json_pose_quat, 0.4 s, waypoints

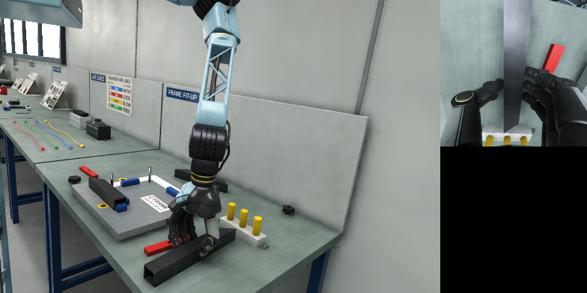R 470 -128 45, -3 5 -100, -50 86 6, 37, tips 0 -31 176, 30 29 178, 0 29 178, -30 29 178. Camera 277 -772 481, 34 91 -24, 94 -32 10
{"arm": {"position": [0.470, -0.128, 0.045], "rotation": [0.009, 0.262, -0.965, -0.027], "gripper": 0.037, "thumb": [0.000, -0.031, 0.176], "index": [0.030, 0.029, 0.178], "middle": [0.000, 0.029, 0.178], "ring": [-0.030, 0.029, 0.178]}}

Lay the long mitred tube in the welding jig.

{"arm": {"position": [0.470, -0.127, 0.050], "gripper": 0.019, "thumb": [0.000, -0.004, 0.166], "index": [0.030, 0.015, 0.174], "middle": [0.000, 0.014, 0.174], "ring": [-0.030, 0.015, 0.174]}}
